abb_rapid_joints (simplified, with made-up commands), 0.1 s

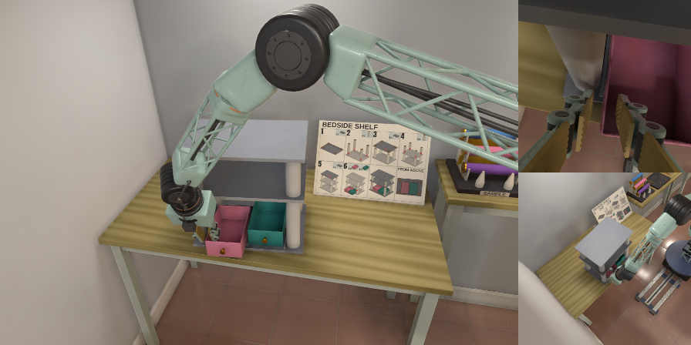R joints 11 68 75 138 -37 -72, 965 -318 73, 4 -42 -91, -100 -9 0, 32. Torso joints 218. Base. Camera 554 497 876, 22 -81 -54, -97 -23 -5
MoveAbsJ [10.8,68.0,74.9,138.1,-37.4,-71.9], v10, fine, tool0;
g_MoveTo 32.1;
Set_torso [218.5];
Set_base [0.0,0.0,0.0];

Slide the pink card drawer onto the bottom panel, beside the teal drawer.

MoveAbsJ [10.4,66.9,75.8,138.3,-37.7,-71.8], v50, fine, tool0;
g_MoveTo 32.0;
Set_base [0.1,0.0,0.0];
